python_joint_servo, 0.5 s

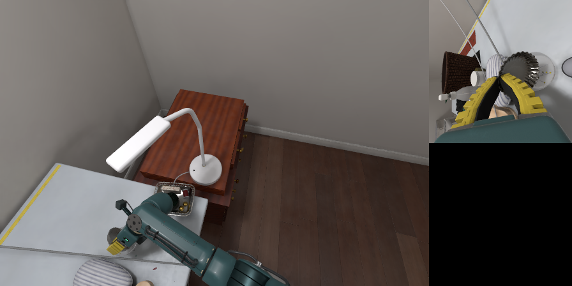R joints 19 10 26 57 48 -68 -17, 543 -60 119, 60 52 -61, 4 -78 -63, 0. Torso joints 533. Base. Camera 214 -69 818, 11 -54 -84, -98 -20 0
arm.servo_j([0.328, 0.171, 0.450, 0.987, 0.834, -1.181, -0.290])
arm.gripper.move(0.000)
torso.move(0.533)
base.move(0.000, 0.000, 0.000)

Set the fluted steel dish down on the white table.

arm.servo_j([0.275, 0.198, 0.485, 0.980, 0.584, -1.392, -0.389])
